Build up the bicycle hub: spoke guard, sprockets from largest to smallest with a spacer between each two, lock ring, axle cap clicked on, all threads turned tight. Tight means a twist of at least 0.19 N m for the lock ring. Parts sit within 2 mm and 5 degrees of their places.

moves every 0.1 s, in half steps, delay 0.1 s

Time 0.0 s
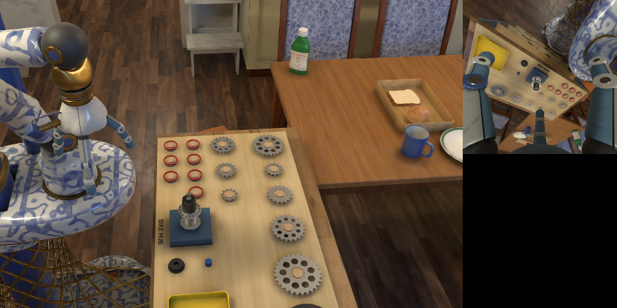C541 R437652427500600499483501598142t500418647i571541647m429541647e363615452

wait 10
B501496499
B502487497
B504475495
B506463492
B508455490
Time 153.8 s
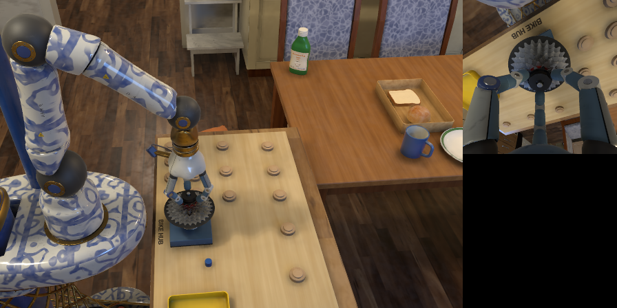C541 R479708456500600500568500573040t500472646i525514646m476514646e411601451

R500500500500378500500
R500500500500380500500
R500500500500380500500
R500498500500378498500
R500498500500378498500
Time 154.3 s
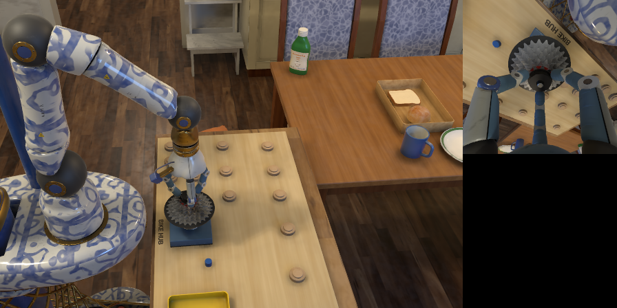C541 R479708456500600500476500597040t500472646i525514646m476514646e411601451

R500500500500378500500
R500500500500386500500t500502500i498499500m502499500
R500500500500428500500t500504500i496498500m504498500
hold
Rt500504500i496498500m504498500
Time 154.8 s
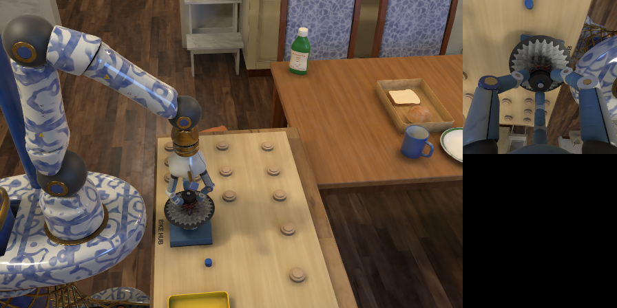C541 R479707456500600500403500524037t500474646i523513646m477513646e411601450

Rt500504500i496498500m499500500
Rt500499500i500499500m501499500
Rt500509496i488493494m514492494
Rt500519491i476486486m526485485
Rt500519491
Ri476487486
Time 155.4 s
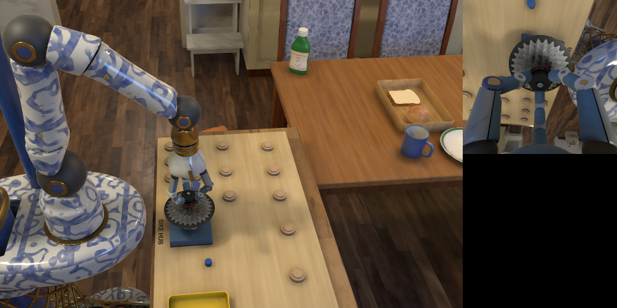C541 R479707457500600500403500523029t500478646i520511646m481511646e411601450

Rt500519491
Ri475486485m524486485
Rt500519490m525486484
R500500498498506500500t500520490i473485484m526485484
R500500498498548500500i473485483m526485483
R500500500498594500500t500522488i471484481m528483481
R500500500498616500500t500524486i468483478m530481478
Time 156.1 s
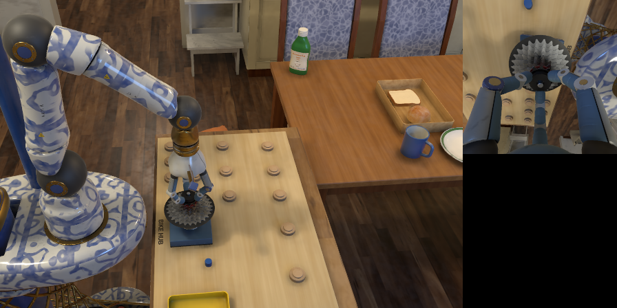C541 R479707456499600500404499528028t500478646i520511646m481512646e411601450

R500500500498620500500
R500500500498622500500
R500500500500622500500t500524487
R500500500500622500500
R500500500500622502500
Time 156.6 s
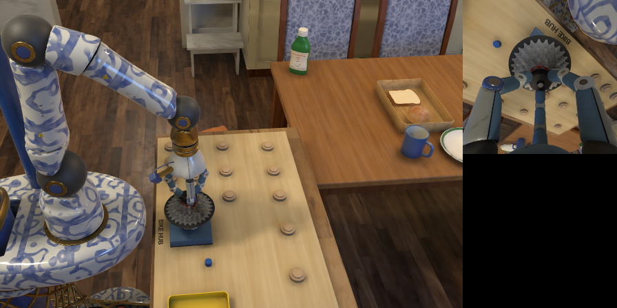C541 R479708456500600501488499599028t500479645i520511646m481512646e411601450

R500500500500622502500
R500500502500622502500
R500500502500622502500i467484478
R502500500500622502500
R502500500500622502500
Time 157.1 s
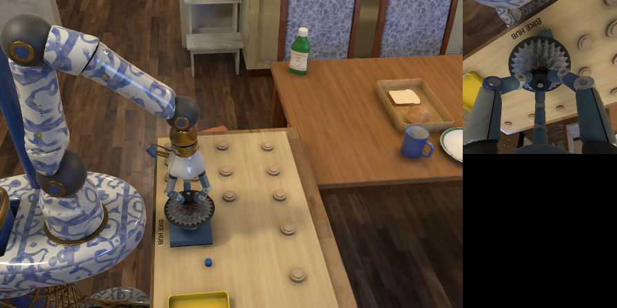C541 R479708456501600500583499555028t500478645i520511646m481511646e410601451

R502500500502622502500
R502500500502622502500
R502500500502622500500
R502500500502622500500
R502500500502622500500
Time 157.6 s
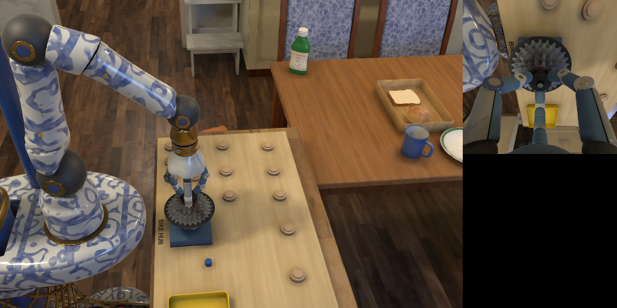C541 R479708456500600499587499450028t500478645i520511646m481511646e410601451

R502500500502622500500
R502500500502622500500
R502500498502622500500
R502500498500622498500
R502500498500622498500
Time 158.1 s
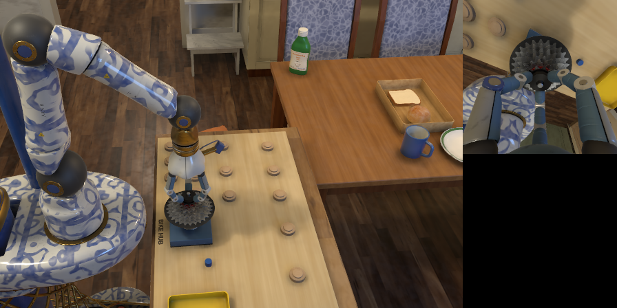C541 R479708456499600500494500400028t500478645i520511646m481511646e411601451

R502500498500622498500
R502500498500622498500
R500500498500614498500t500519491i475488485m525485485
R500500498500572498500t500506497i491495496m509494496
R500500498500528498500t500499500i501500500m499500500
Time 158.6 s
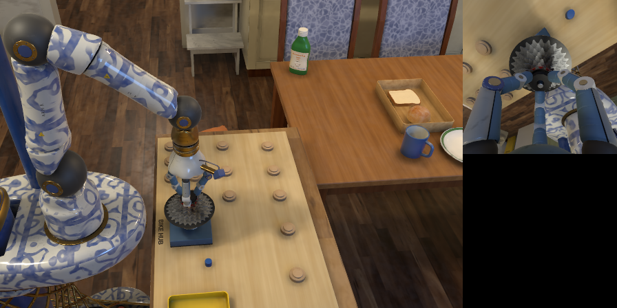C541 R479708456499600500409500459028t500478645i520511646m481511646e411601451

Rt500499500i501500500m499501500
R500500500498500500500t500499500i501501500m498501500
Rt500498500i501501500m499501500
Ri502501500m499501500
Rm499501500
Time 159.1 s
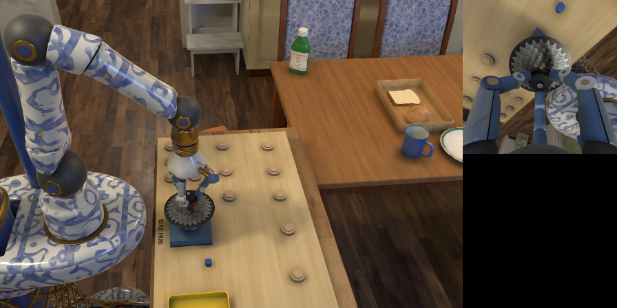C541 R479708456500600500404500471034t500475646i522513646m478512646e411601451

R500500500500492500500
R500500500500452500500t500499500m499501500
R500500500500406500500t500498500i501501500m499501500
R500500500500384500500m499501500
R500500500500380500500
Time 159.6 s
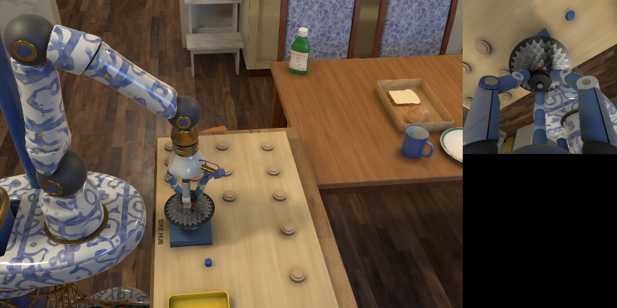C541 R479708456500600500420500440037t500474646i523513646m477514646e411601451

R500500500502378500500m499500500
R500500500502378500500t500499500i501500500
R500498500500378500500
R500498500500378498500
R500500498500380500500
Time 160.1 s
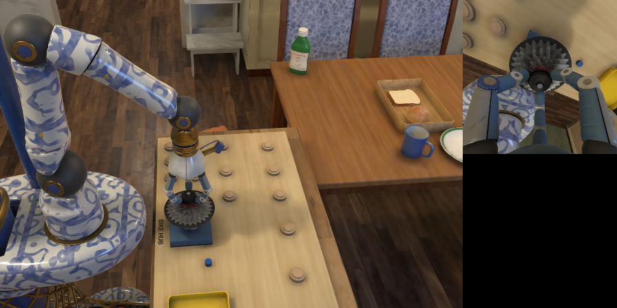C541 R479708456500600500518500402040t500472646i524514646m476514646e411601451

R500500498500378500500
R502500500500378500500
R500500500500378500500
R500500500500378500500
R500498500500378500500
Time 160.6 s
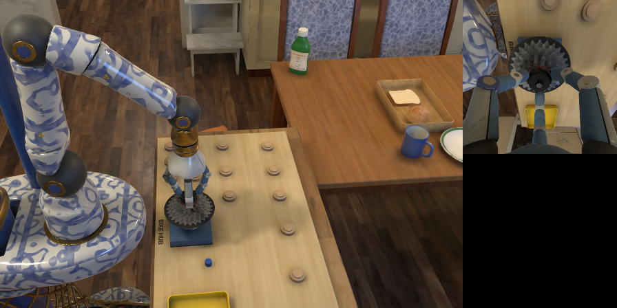C541 R479708456500600500596500472040t500472646i525514646m475514646e411601451

R500498500500380500500
R500500500500378500500
R500500500500378500500
R500500500500380500500
R500498500500380500500
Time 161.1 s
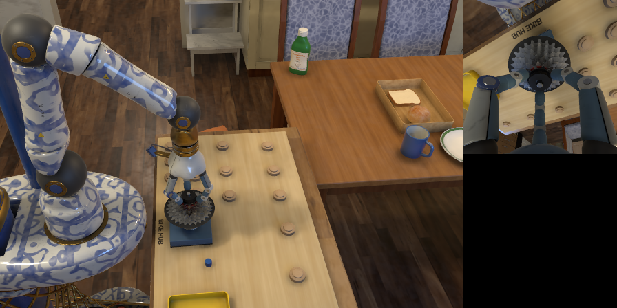C541 R479708456500600500568500573040t500472646i525514646m475514646e411601450

R500500500500378500500
R500500500500378500500
R500500500500378500500
R500498500500378500500
R500498500500378498500
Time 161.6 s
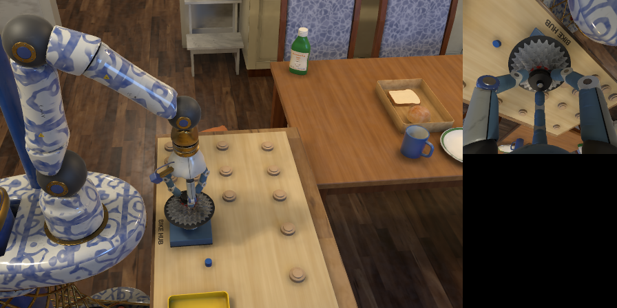C541 R479708456500600500465500594040t500472646i525514646m475514646e411601450

R500500500500378498500
R500500500500386500500t500501500i498499500m502499500
R500500500500428500500t500503500i496498500m504498500
hold
R498500500500496500500t500503501i496498500m504498500
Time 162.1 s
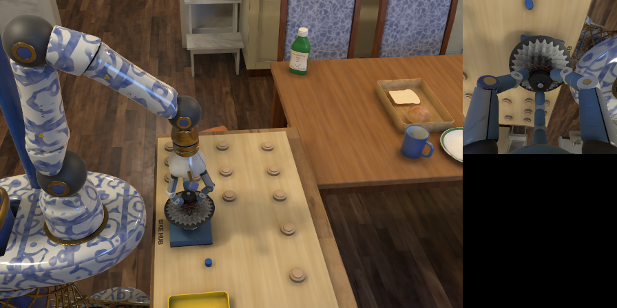C541 R479708456500600500403500524038t500473646i523513646m477513646e411601450

Rt500503501i496498500m504498500
Rt500504500i499500500m501500500
Rt500503500i500501500
Rt500510496i487493494m514492494
R500500500t500519490i474485485m526485484
Rt500527485i466480476m534480475
Ri468481477m533481476
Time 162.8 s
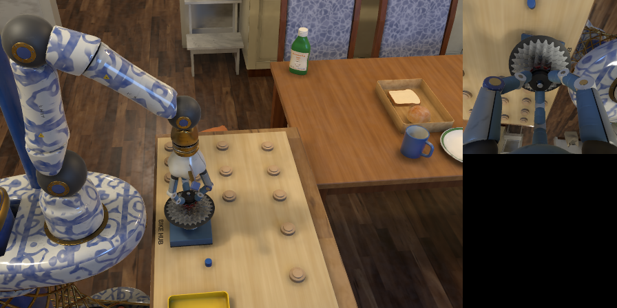C541 R479708456499600500403500522028t500478646i520511646m481511646e411601450

Rt500525486
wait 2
R500500500500550498500
R500500500500598498500
R500500500500618500500
R500500500500620500500
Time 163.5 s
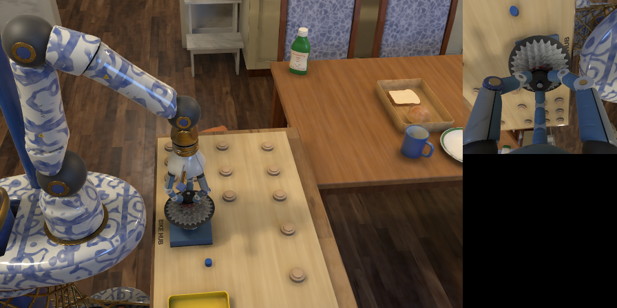C541 R479708456500600500422500562028t500478646i520511646m481512646e411601450

R500500500500622500500i467483478m532481477
R500500500500622498500
R500500500498622500500
R500500500498622500500
R502500500500622500500
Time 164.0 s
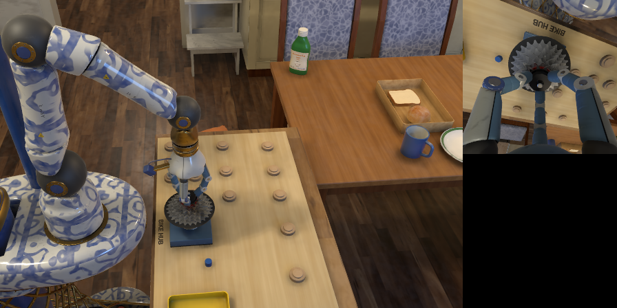C541 R479708456500600500521500598028t500478646i520511646m481511646e411601450

R502500500500620500500
R502500500500620500500
R502500500498622500500
R500500500498622500500
R502500500500622500500
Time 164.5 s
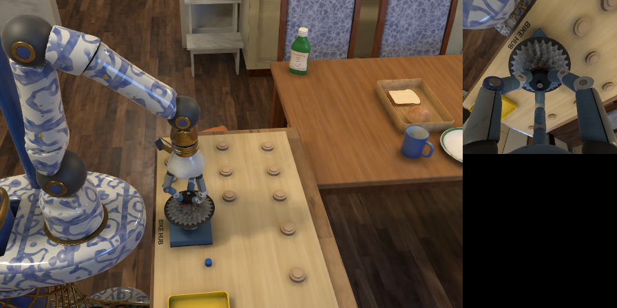C541 R479708456500600500597500525028t500478646i520511646m481511646e411601450

R502500500500622500500
R502500500500622502500
R502500500500622502500
R502500500500622500500
R500500500500620500500
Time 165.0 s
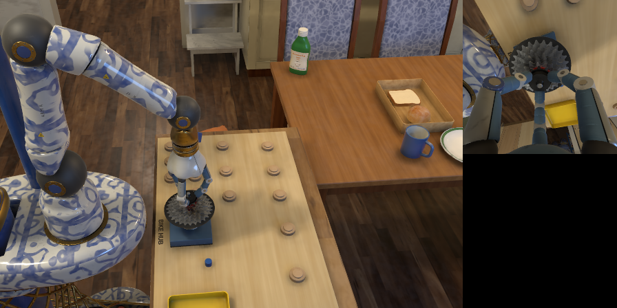C541 R479708456500600500566500425028t500478646i519511646m481511646e411601451

R500500500500620500500
R502500500500622502500
R502500500502622500500
R500500500502622500500
R500500500500622500500
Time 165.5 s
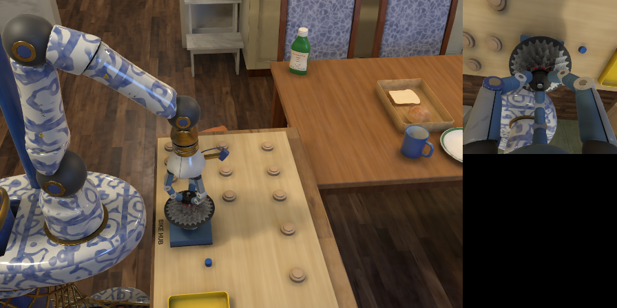C541 R479708456500600500463500407028t500478646i519511646m481511646e411601451

R502500500500620500500
R500500500502612500500t500519490i474486485m526486484
R500500500502572500500t500507497i491495496m510495496
R502500500500530500500t500499500i500501500m499500500
Rt500499500i501501500m499500500
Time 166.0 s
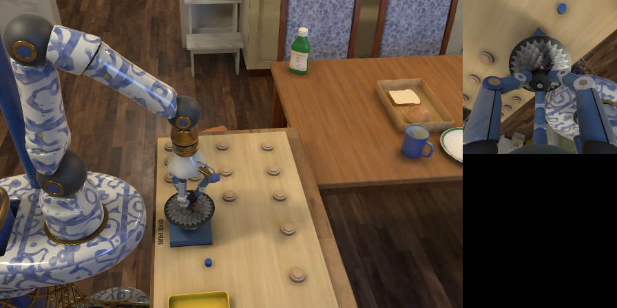C541 R479708456500600500406500467029t500478646i520511646m481512646e411601451

Rt500498500i501501500m498500500
Rt500498500i501501500m498500500
Rt500497500i502501500
Rt500498500i502501500m498500500
Ri501501500
Rm499501500
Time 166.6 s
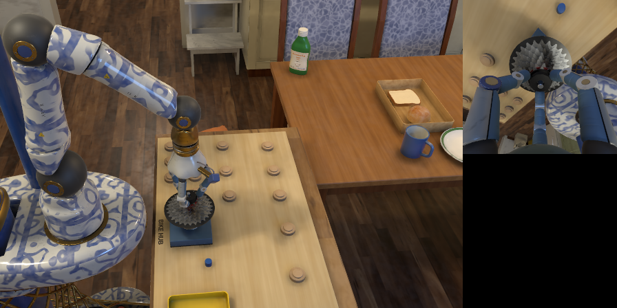C541 R479708456500600500405500470037t500473646i523513646m477513647e411601451

R498500500500492500500t500499500i501500500m499501500
R498500500500452500500i501500500
R500500500500408500500t500499500
R500498498500384500500
R500498498500380500500t500499500
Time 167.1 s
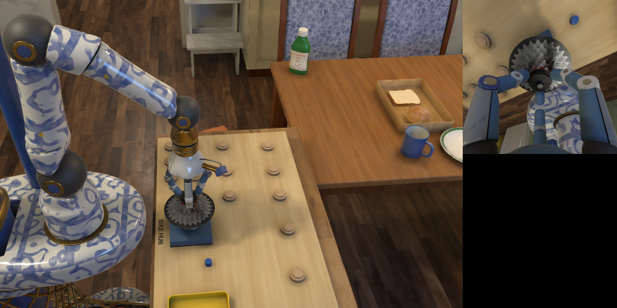C541 R479708456500600500427500432039t500472646i524514646m476514647e411601451

R500500500500380500500
R500500500500380500500i500501500
R500500500502380500500
R500500500502380500500
R500500500500380500500
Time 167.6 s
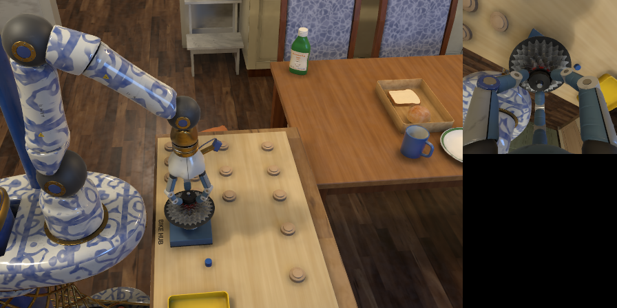C541 R479708456500600500528500404040t500472646i524514646m476514647e411601451

R500500500500382500500
R500498500500382500500
R502498500500388500500t500502500i498498500m503498499
R500500500500428500500t500504500i496497500m505497499
R500500500500472500500m505497500
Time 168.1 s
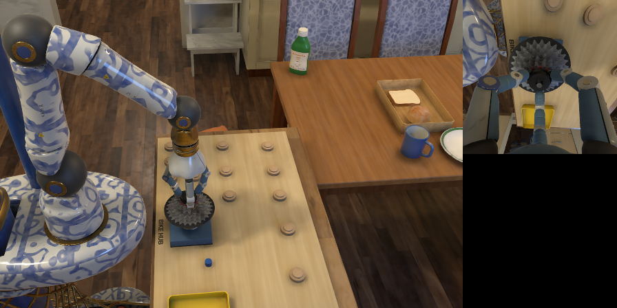C541 R479708456500600500597500474038t500473646i523514646m477513646e411601450

Rt500504500i496498500m504498500
Rt500501500i496498500m499501500
R500500500t500504498i494496497m507496497
Rt500515494i481489490m520489490
Rt500519491i476486485m526485485
Ri477487486m524486486
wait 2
R500498500500548500500
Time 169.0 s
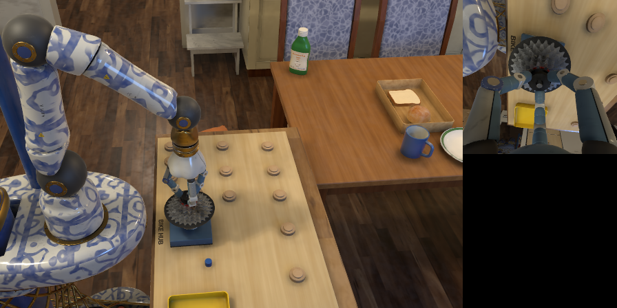C541 R479708456500600500598500479029t500477646i519511646m481511646e411601450

R500498500500596500500
R500500500500618500500t500519491i475487485m524485485
R500500500500620500500t500521489i472485482m527483482
R500498500500620500500t500524488i470484480m530482479
R500498500500614500500t500525487i469483478m531481478
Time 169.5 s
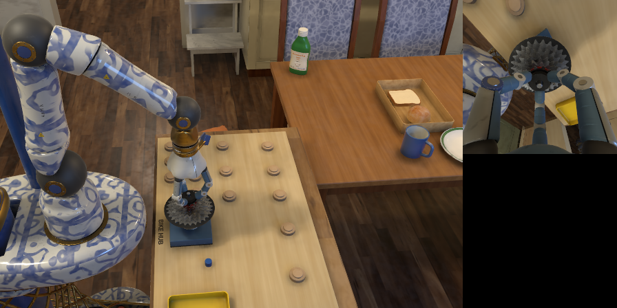C541 R479708456500600500546500411028t500477645i519511646m481511646e411601451

R500498500500584500500
R502498500500550500500t500519491i474486484m525484484
R502498500500532500500t500517492i477488487m523486486
R500498500500528500500t500518492i476487486m525485485
R500498500500528500500t500521490i473485483m528484482
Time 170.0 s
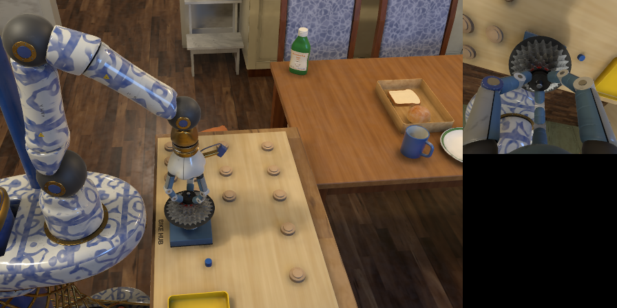C541 R479708456500600500489500401028t500477645i519511646m481511646e411601451

R502500500500528500500t500520490i474485484m526484483
R502500500500528500500t500517492i478487487m523486486
R502498500500528500500t500518492i476487486m525485485
R502498500500528500500t500521490i473485483m528484482
R502500500500528500500t500524488i470483480m530482479
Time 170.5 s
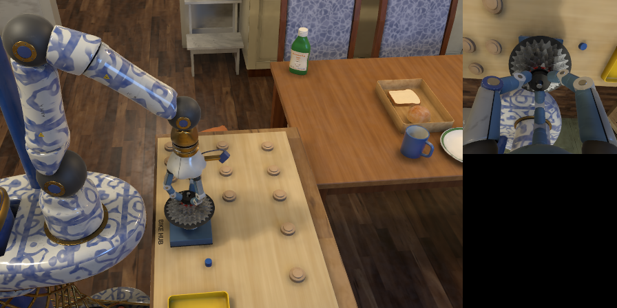C541 R479708456500600500464500407028t500477646i519511646m481511646e411601451

R502500500500528500500t500525487i469483478m531481477
R502498500500528500500
R502498500500528500500m531480477
R502500500500528500500
R502500500500522500500
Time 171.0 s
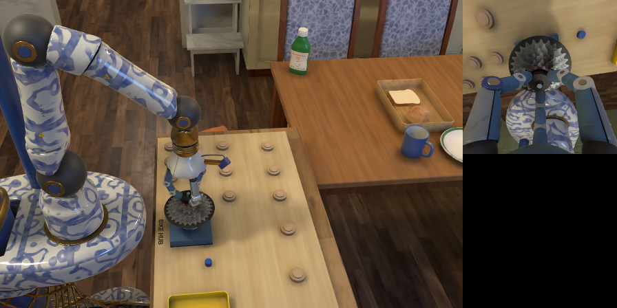C541 R479708456500600500442499419028t500477645i520510646m482512646e411601451

R502498500500514500500
R502498500502510500500i467485478m529478478
R502500500502510498500
R502500500500510498500
R502500500500510500500
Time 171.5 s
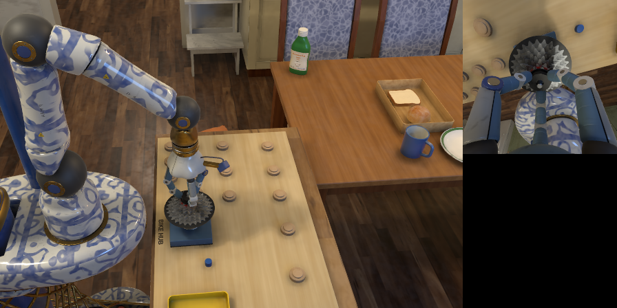C541 R479708456500600500433500425028t500478645i520510646m482513646e411601451

R502500498502510502500i466486477m529477477
R500500500500498500500
hold
hold
hold
